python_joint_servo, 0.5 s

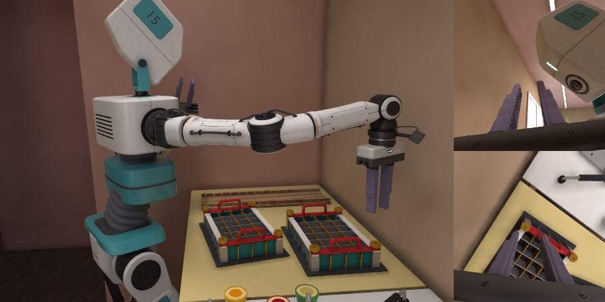R joints 94 73 -81 50 -97 100 72, 422 -669 1005, 0 0 -100, -99 10 0, 40. L joints 14 11 -31 139 -49 32 -51, 233 -27 1330, -14 -65 75, -92 36 14, 30. Torso joints 379. Base. Camera -396 -1131 1347, 57 79 -21, 81 -59 -3
right.servo_j([1.634, 1.277, -1.416, 0.871, -1.694, 1.744, 1.258])
right.gripper.move(0.040)
left.servo_j([0.249, 0.193, -0.548, 2.429, -0.859, 0.555, -0.890])
left.gripper.move(0.030)
torso.move(0.379)
base.move(0.000, 0.000, 0.000)

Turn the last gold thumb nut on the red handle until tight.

right.servo_j([1.685, 1.530, -1.374, 1.073, -1.718, 1.848, 1.197])
left.servo_j([0.249, 0.193, -0.547, 2.429, -0.858, 0.555, -0.889])
